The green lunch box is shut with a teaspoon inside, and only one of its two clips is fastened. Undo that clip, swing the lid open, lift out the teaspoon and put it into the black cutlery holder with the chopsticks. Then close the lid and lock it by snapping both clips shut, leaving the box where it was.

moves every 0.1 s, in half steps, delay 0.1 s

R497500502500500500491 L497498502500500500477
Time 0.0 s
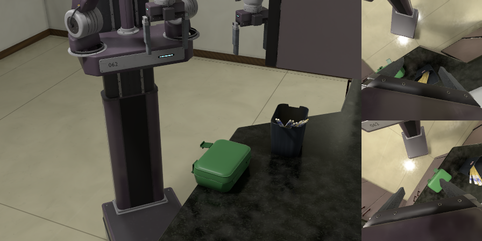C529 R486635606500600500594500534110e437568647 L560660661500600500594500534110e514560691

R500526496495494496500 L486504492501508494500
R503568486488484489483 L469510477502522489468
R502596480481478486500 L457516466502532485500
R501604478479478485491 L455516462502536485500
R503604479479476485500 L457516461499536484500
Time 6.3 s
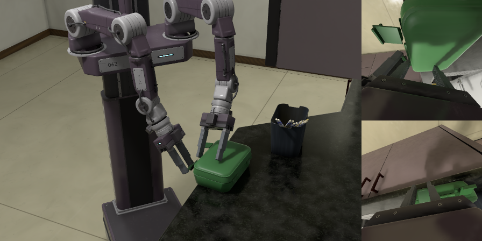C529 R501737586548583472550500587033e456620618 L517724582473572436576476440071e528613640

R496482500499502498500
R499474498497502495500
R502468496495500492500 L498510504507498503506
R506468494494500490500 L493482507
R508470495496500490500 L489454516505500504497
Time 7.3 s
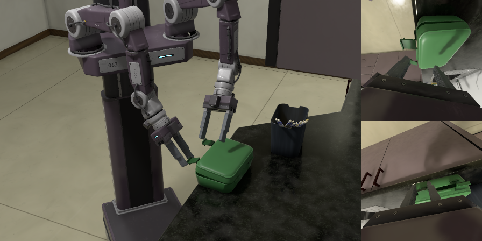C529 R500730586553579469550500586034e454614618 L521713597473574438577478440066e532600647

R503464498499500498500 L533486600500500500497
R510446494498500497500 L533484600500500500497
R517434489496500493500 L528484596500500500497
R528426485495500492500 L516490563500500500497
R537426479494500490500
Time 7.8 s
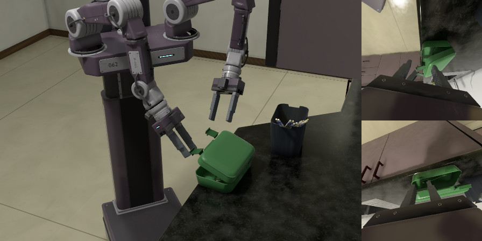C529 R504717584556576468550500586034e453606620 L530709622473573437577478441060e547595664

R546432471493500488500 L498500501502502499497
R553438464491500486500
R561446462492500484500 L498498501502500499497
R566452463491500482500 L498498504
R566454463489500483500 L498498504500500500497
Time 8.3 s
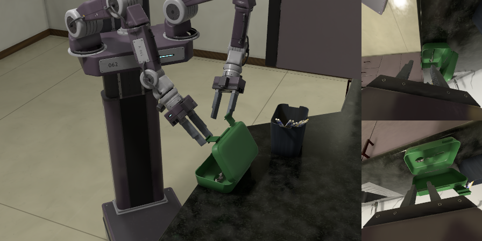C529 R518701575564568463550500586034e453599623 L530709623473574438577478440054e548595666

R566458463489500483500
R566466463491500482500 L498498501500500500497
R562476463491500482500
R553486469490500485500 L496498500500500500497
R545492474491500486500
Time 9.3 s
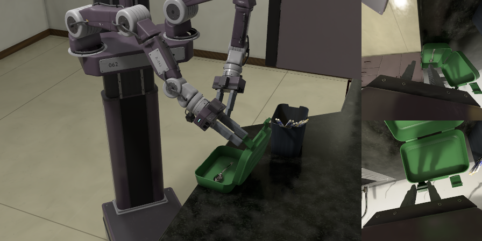C529 R543693561576548456550500587034e459614622 L530709623473574438577478440039e548595666

R459476521 L497498502
R438472522 L497498502497500499497
R424470515
R413474508 L497500502500500500497
R412478503
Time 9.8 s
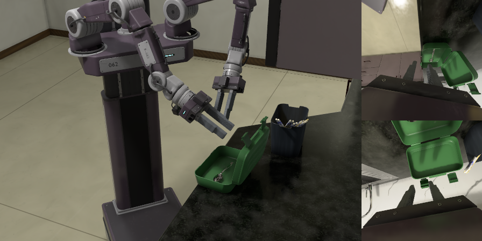C529 R530686565576547456550500586044e454603622 L530709623473573438577478440030e548595666

R442486501
L498498501
hold
hold
hold
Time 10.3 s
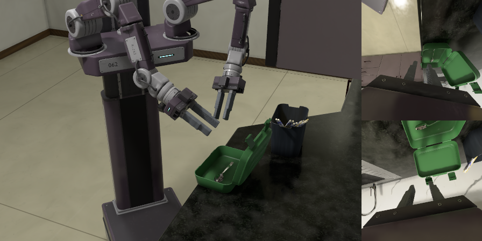C529 R521684565576547456550500587044e448597620 L530709623473573438577478440030e548595666

hold
R494498502
R494498502 L494498502
R494498502
hold
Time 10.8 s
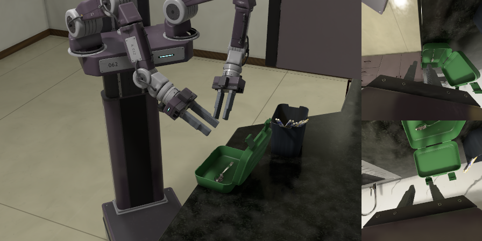C529 R520684565576548456550500587044e448597620 L530709623473573438577478440030e548595666

hold
hold
L505502459503494508500
L512504419505486516500
L515506400506482520500
L516508402506482520497
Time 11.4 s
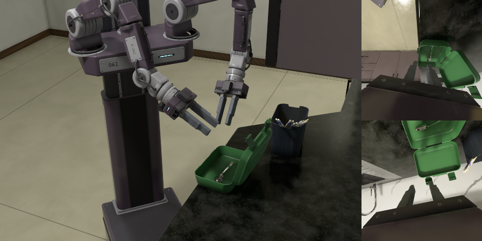C529 R520684565576548456550500586044e448597620 L532710612471573438582486444030e546596661

L514518410505484518500
L512528421503486517497
L504542443502490511500
L498554463500494504500
L494562480
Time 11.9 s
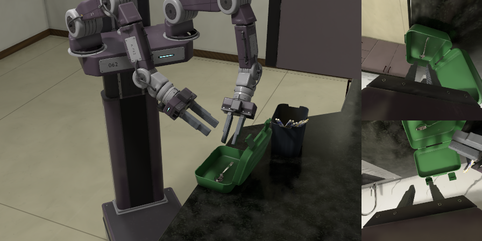C529 R520684565576548456550500586044e448597620 L535718592467571438589500454027e543608651

L493560488
L494538494
hold
hold
hold
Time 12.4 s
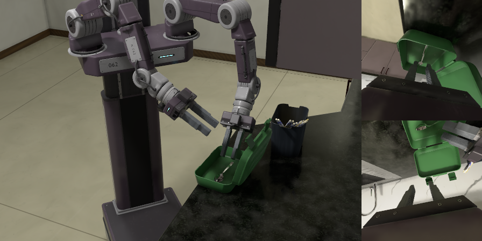C529 R520684565576548456550500587044e448597620 L534728590468571437589500454027e543619648

hold
hold
R498498501 L500498500
hold
hold
hold
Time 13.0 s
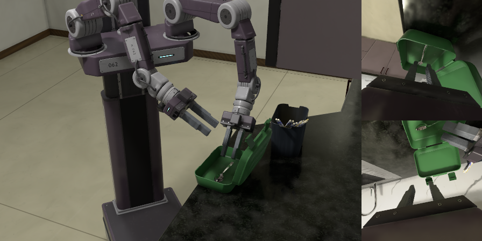C529 R520684565576548456550500587044e448597620 L534728589468571437589500454027e543619648

L496526505
L497552507
L499550506
L499534503
L498516501
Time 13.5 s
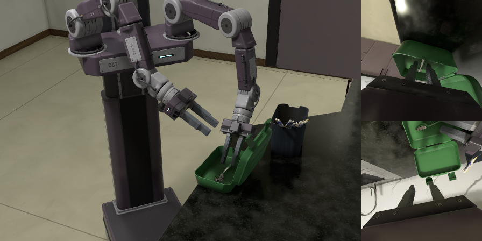C529 R520684565576548456550500587044e448597620 L534737590468571437589500454027e543627648

L497506502
hold
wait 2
L498498501500500500473
hold
hold
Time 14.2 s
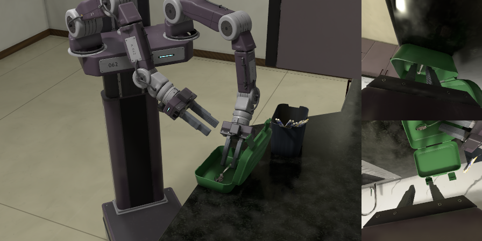C529 R520684565576548456550500587044e448597620 L534739590468571437589500454027e543630648

hold
hold
hold
L498482501
L498452501
L497426499
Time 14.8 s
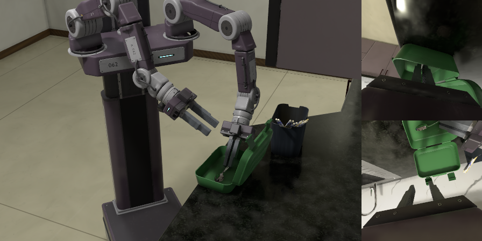C529 R520684565576548456550500587044e448597620 L534738590468571437589500455007e543628648

L496414500
L495428503
L497462502
hold
hold
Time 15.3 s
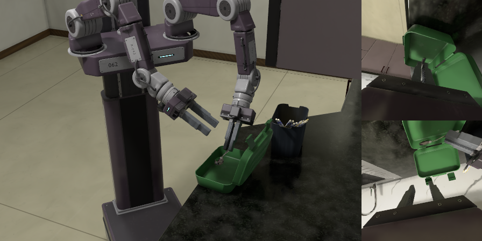C529 R520684565576547456550500587044e448597620 L534721591468571437589500455007e542612649

hold
R524500497498500497500 L502462511505502485500
R551500494497502495500 L507426522511502472500
R564500493496502493500 L510414531515502464500
R564502493496502493500 L513422539515504464500
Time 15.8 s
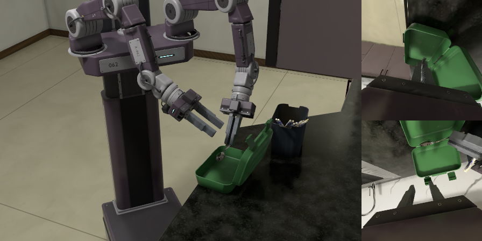C529 R526685564577546455550500586044e451600621 L535714592475576440588493454007e538602650

R563502491497502492500 L517428546518502465500
R558502491497500495500 L521434553518500465500
R537500495498500497500 L526440557519498467500
L533446560519498467500
L540450560522496467500
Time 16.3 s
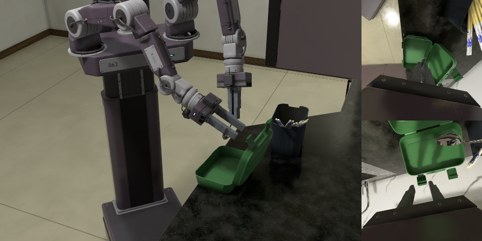C529 R541686561578541453551500586044e457610622 L541696604501588453583473451007e525578660

L547452563524494466500
L555454560525492468500
L560458557524490471500
L566460555526486474500
L571462552529484475500
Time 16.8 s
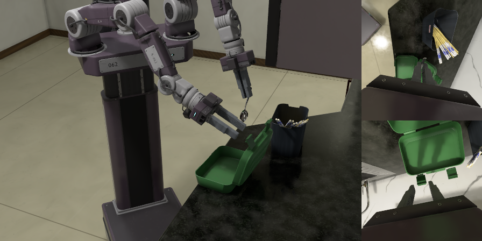C529 R541686561579541453551500586044e458610622 L553685618526591469576461448007e517569669

L577464546529482479500
L580468540529478482500
L580474537528476485500
L581480531530474488500
L581492527529472493500
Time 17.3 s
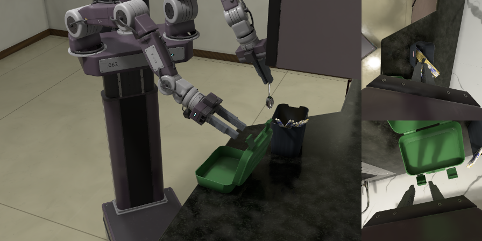C529 R541686561578541453551500586044e458610622 L575676631546589501578460451007e519570668

L577506525527472497500
L577522525524472501500
L569532523521472503500
L541524517512482504500
L513508509504494500500
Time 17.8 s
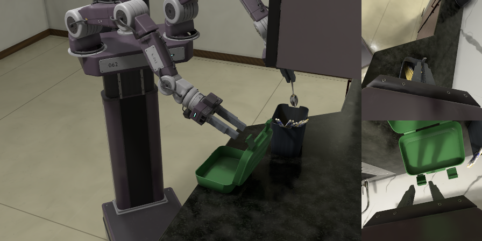C529 R541686561578541453551500586044e458610622 L594678636542585530588470463007e533588657

hold
hold
hold
hold
hold
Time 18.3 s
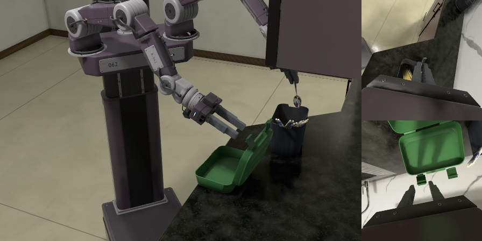C529 R541686561579541453551500586044e458610622 L598680638540584535590471466007e535590656

R503500501 L500500500
L498498501
hold
hold
hold
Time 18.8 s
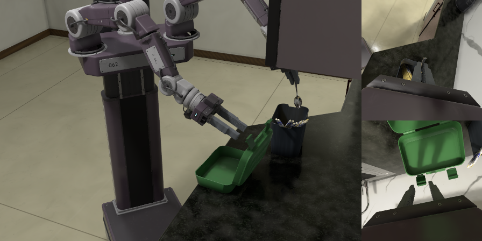C529 R542686561578541453551500586044e458610622 L598681637540584536590472466007e535590656

hold
L497526502
L495556503
L497572502
R500500500 L496572500
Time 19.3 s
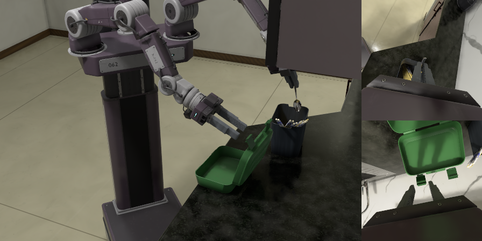C529 R542686561578541453551500586044e458610622 L598687638540584536590472466007e536594654

R514506491 L496570500
R526512481 L496566500
R529514482 L498554501
R520510487 L497538502
R510504494 L497518502
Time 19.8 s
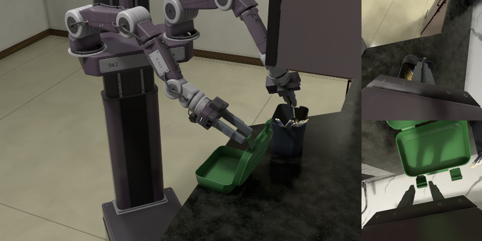C529 R547688558579541453551500586044e459617622 L598705638540584536590472466007e540605650

R502500499499500498460 L497506502500500500515
R495498503500500500460
R493496504500500500460
R494496502500500500490
R497496502500500500490
